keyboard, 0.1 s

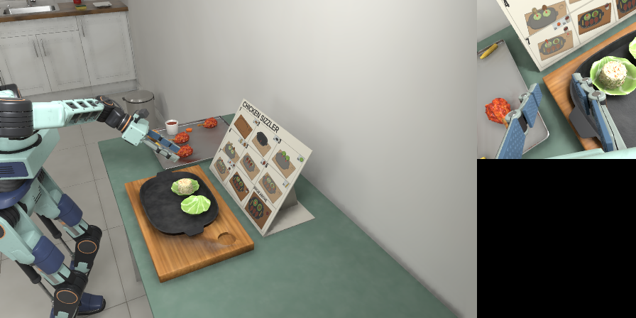R -237 693 1155, 77 64 7, 9 0 -100, 55. Base. Camera 807, 0 53 85, 100 1 0

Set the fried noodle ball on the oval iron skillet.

> a8 r1 w23
